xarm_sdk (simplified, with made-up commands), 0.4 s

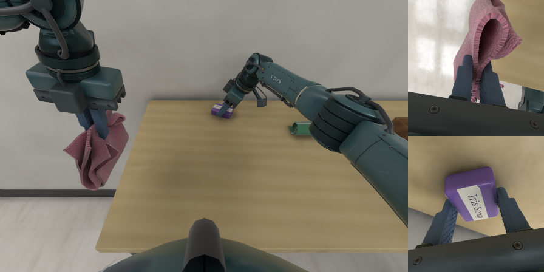R 683 -69 22, 19 43 -88, -91 40 0, 50. L 366 198 206, 1 15 -99, -2 -99 -15, 10. Base. Head 0 45. Camera 111 0 445, 71 0 -70, 0 -100 0
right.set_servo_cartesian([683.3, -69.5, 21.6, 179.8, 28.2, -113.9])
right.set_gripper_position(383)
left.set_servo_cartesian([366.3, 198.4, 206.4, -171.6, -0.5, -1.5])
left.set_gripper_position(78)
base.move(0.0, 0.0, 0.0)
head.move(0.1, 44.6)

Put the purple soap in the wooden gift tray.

right.set_servo_cartesian([682.3, -69.7, 52.6, 179.7, 28.2, -113.9])
right.set_gripper_position(337)
left.set_servo_cartesian([366.3, 169.4, 206.4, -171.7, -0.5, -1.6])
left.set_gripper_position(40)
base.move(-0.1, 0.0, 0.0)
head.move(0.2, 44.6)
